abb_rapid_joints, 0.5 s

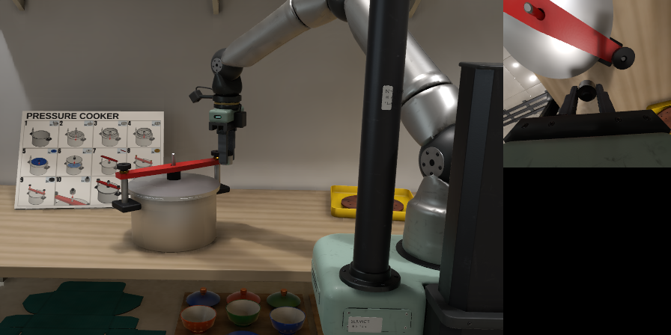R joints -29 40 20 81 -15 61 -19, 490 394 208, 1 0 -100, 94 -34 1, 31. Torso joints 580. Base. Camera -830 323 498, 97 1 -23, 1 -100 2
MoveAbsJ [-28.6,40.5,19.9,81.5,-15.2,60.6,-18.8], vmax, fine, tool0;
g_MoveTo 31.2;
Set_torso [580.1];
Set_base [0.0,0.0,0.0];

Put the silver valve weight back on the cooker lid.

MoveAbsJ [-40.9,47.6,15.5,59.5,-11.9,74.5,5.6], vmax, fine, tool0;
g_MoveTo 21.8;
Set_base [-0.1,0.0,0.0];
